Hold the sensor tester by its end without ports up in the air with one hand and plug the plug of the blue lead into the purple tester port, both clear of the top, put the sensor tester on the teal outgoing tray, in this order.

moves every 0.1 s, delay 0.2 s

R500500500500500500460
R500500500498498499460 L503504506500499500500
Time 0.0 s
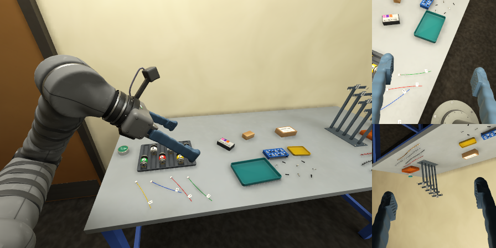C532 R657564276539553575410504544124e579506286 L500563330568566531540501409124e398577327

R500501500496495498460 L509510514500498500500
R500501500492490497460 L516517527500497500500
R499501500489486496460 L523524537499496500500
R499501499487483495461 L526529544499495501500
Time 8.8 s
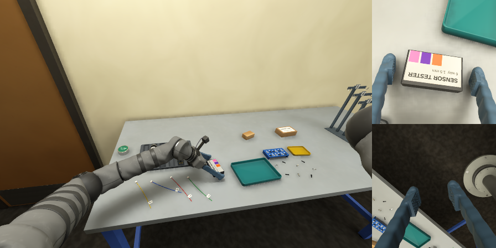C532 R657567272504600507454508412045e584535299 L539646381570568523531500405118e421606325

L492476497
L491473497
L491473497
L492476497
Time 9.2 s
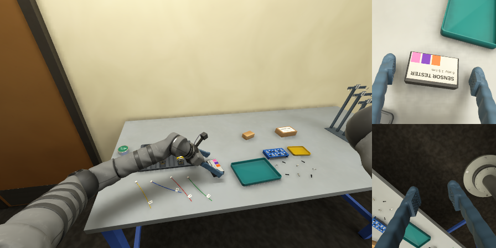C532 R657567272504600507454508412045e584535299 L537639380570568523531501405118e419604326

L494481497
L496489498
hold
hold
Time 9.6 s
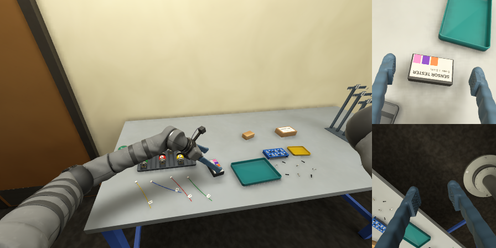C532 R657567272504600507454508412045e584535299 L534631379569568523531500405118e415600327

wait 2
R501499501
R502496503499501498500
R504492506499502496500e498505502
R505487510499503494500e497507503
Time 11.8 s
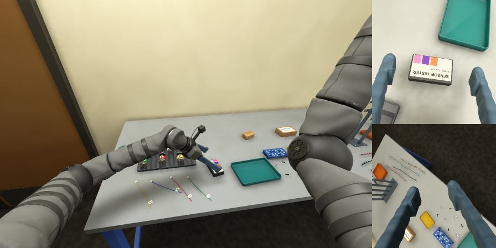C532 R639530332568573497451542423045e566555305 L534631379569568523531500405118e415600327

R418530565507495483500e477529498
R425532556507493485500e484527497
R436528547507490487500e494524497
R449521540507486489500e506520498
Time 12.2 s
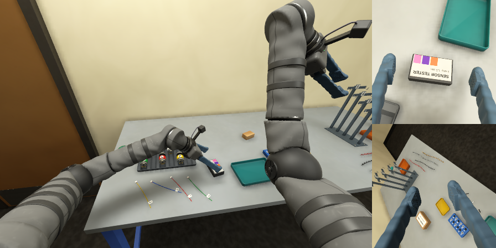C532 R611536358583556502464556425045e557565305 L534631379569568523531500405118e415600327

R460512535505481489500e519517498
R467507531502477489500e530514498
R470507529497474488500e538512497
R471513525492471488500e544509496
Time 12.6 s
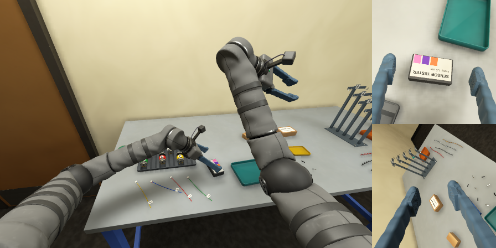C532 R592544374589541518484566426045e557572304 L534631379569568523531500405118e415600327

R472523522487469487500e549507493
R475534517483468488500e555505491
R482542511479469490500e559500488
R490543503477471493500e560495485
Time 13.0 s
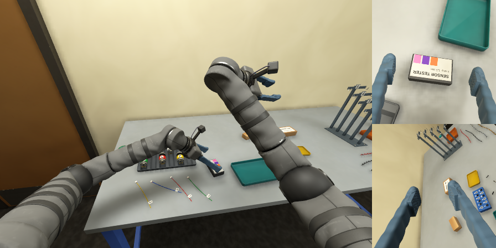C532 R581548383585530544519560422045e571576302 L534631379570568523531500405118e415600327

R498540495477473496500e558491483
R504534488478476498500e554488481
R506528483480479500500e550487480
R507522480481482501500e544486480
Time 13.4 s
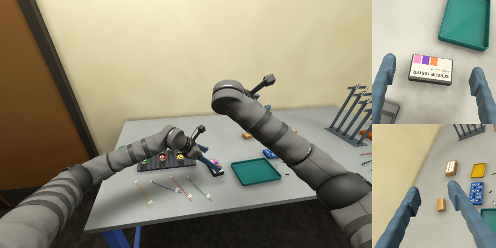C532 R577563385569535563551537423045e591576298 L534631379570568523531500405118e415600327

R506519478483484501500e539486481
R506515478486486501500e534487482
R505513479488488501500e528489483
R504510481490490501500e523490485
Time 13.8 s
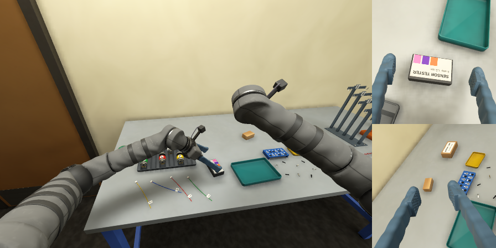C532 R579572379555549568568520430045e606571291 L534631379570568523531500405118e415600327

R503508484491492501500e517492488
R502506487493495501500e513494491
R501504492496497501500e508496495
R500502496
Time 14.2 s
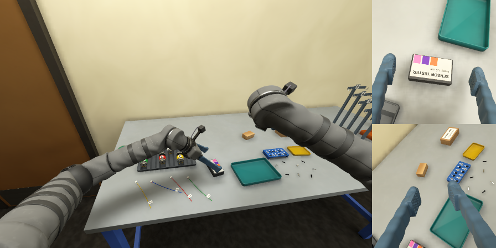C532 R580576372545558568577513437045e615568285 L534631379570568523531500405118e415600327

R500501499499499500500
hold
hold
hold
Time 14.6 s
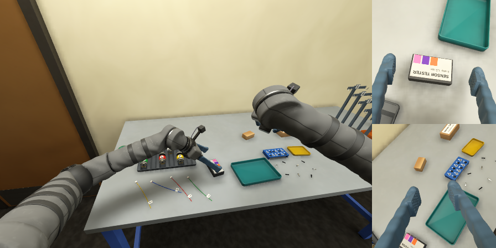C532 R580577370543561567579511439045e617567284 L534631379570568523531500405118e415600327

R495501499501497498500 L490499498500503501460
R488502499502494495500 L480498495500507502460
R479504499504489491500 L468497492500511504460
R473505499505486488500 L460497489500513505500
R469506498506484486500 L454497487500515506460
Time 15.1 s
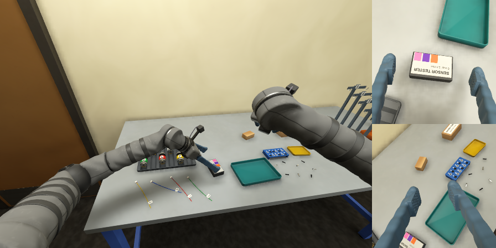C532 R578577370542560568581510442045e617568284 L531631379569569521528501404118e413598327

R468506497507483486500 L451496486500516506466
R467507497507482486500 L449496486500517506500
R468506498507482486500 L449496486500518506500
R468506498506482486500 L449496486499518507500
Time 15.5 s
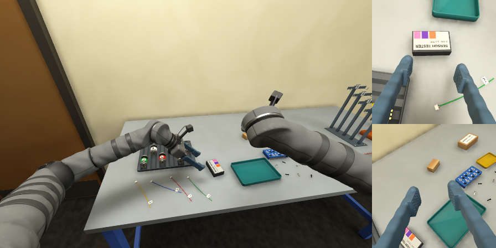C532 R569579369537549579591499458045e616572284 L516629375567573510511503401058e402592324

R468507498506483486500 L448496486499517507500
R468507497506483486500e503499498 L448496486500517507500
R467507497507483486500e503497498 L448497486500517507500
R467506497507482486500 L448496486500517507500
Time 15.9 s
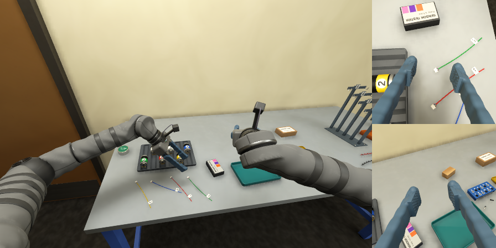C532 R558581369527537589596486477045e617575283 L498628370562578497491504400055e392585321

R467507497506482486500 L449497486500517507500
R467506497506482486500 L451498487500517506500
R467506497506482487500 L455502488499516506500
R467507497506482487500e502490500 L462508491499513505500
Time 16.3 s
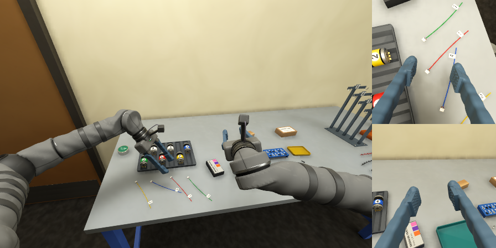C532 R546584368513526596595470495045e617574282 L480627366554583486471503404055e384578317

R467507497506483486500e501488501 L469514492500510505500
R467507496506483486500e500487502 L479521495500507503500
R467507496506483486500e500487502 L487526496500504502500
R472506497505485488500e500488502 L493527498
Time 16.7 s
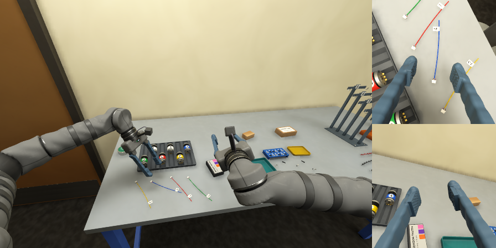C532 R535586367497518598588455511045e618571283 L466629362547586478456501410055e380575314

R478505498504488491500e500490502 L497523499500501501500
R487503498502492495500 L499515500
R494502499
hold
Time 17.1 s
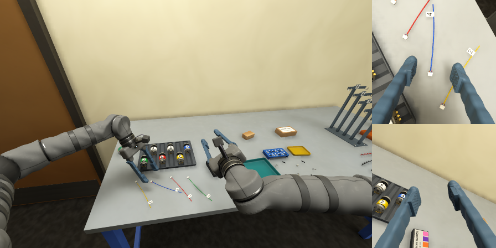C532 R525588366482514597577441523045e617568284 L463637361544586476452500412055e380577313

hold
hold
L501505501500499500460
L502511502500498500460
L503515502500498500460
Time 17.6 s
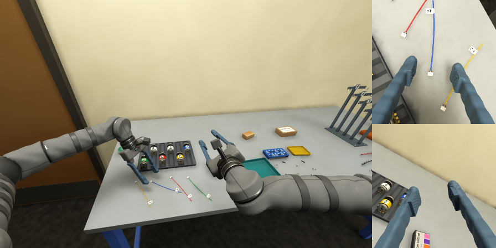C532 R523588366479514597576439525045e617567284 L463639361544587476452500412055e380577314

L503515502500498500460
L502511501500498500477
hold
hold
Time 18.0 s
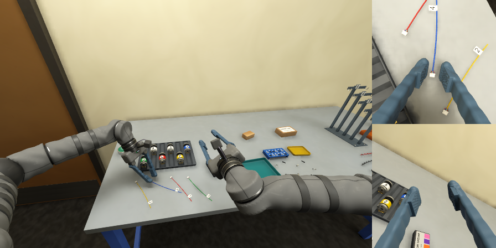C532 R523588366479514597576440525045e617567284 L464643362544586477454500411015e381579314

hold
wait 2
L499501498
L499502497
L498504495
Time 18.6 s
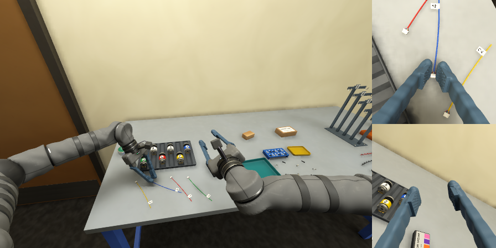C532 R523588366479514597576440525045e617567284 L464645362545587477455500411008e381580314

L498505495
L498506496
L499506498
L499505499
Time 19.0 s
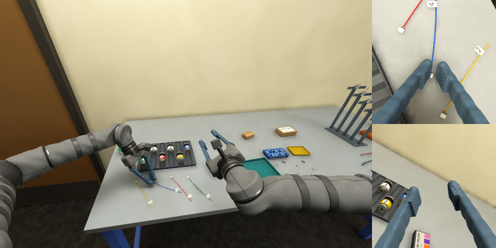C532 R523588366479514597576440525045e617567284 L463646361545587478455500411008e380580313

L500504500
hold
hold
L500502501
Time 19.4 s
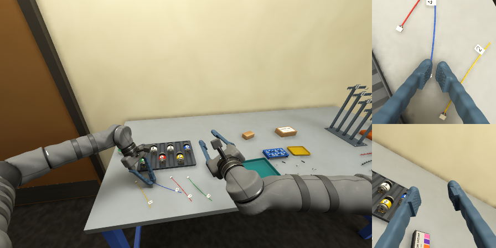C532 R523588366479514597576440525045e617567284 L463647360545586478455500411007e380580312

L501502502
hold
L502502502
L502503502
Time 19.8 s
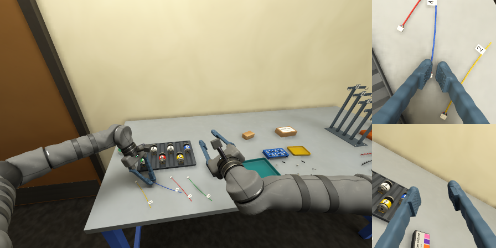C532 R523588366479514597576440525045e617567284 L463647361545587478455500411007e380580312

L502503502
L501503502
L501503502
hold
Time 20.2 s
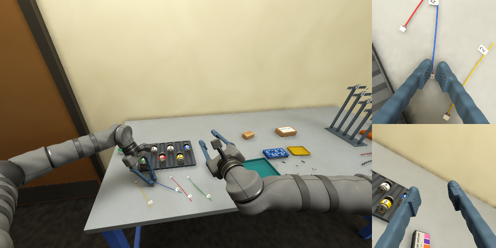C532 R523588366479514597576440525045e617567284 L464647362545587478455500411008e381580313

hold
hold
L501502500500500500495
hold
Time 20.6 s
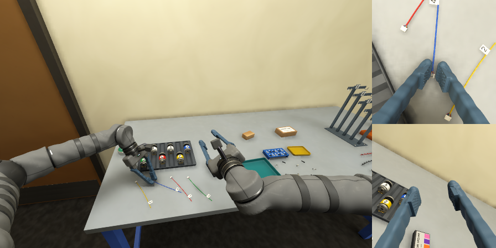C532 R523588366479514597576440525045e617567284 L464648362545587478455500411008e381581314

hold
hold
L500502500
hold
